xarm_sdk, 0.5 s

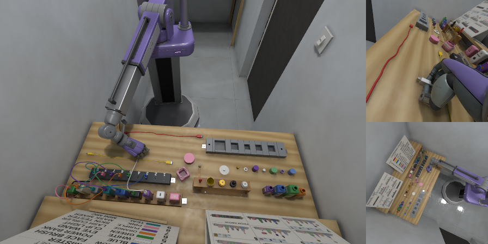R 679 -132 -5, -15 9 -98, 49 87 0, 0, tips 17 35 104, 19 57 104, 6 36 87, -9 32 78, -18 32 70. Base. Camera 1110 69 891, -55 3 -83, 9 100 -2
arm.set_servo_cartesian([678.8, -132.4, -4.6, 180.0, -9.9, 150.5])
arm.set_gripper_position(0)
arm.move_thumb(17.4, 34.8, 103.6)
arm.move_index(19.3, 56.9, 103.9)
arm.move_middle(6.3, 36.2, 87.1)
arm.move_ring(-8.8, 31.5, 78.1)
arm.move_little(-18.4, 31.9, 70.3)
base.move(0.0, 0.0, 0.0)

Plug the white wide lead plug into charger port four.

arm.set_servo_cartesian([678.8, -131.9, -5.9, 180.0, -10.0, 150.5])
arm.move_thumb(18.1, 41.1, 100.5)
arm.move_index(20.1, 50.9, 99.7)
arm.move_middle(6.3, 33.7, 81.8)
arm.move_ring(-8.8, 30.5, 74.1)
arm.move_little(-16.4, 30.9, 66.3)
base.move(-0.1, -0.1, 0.0)
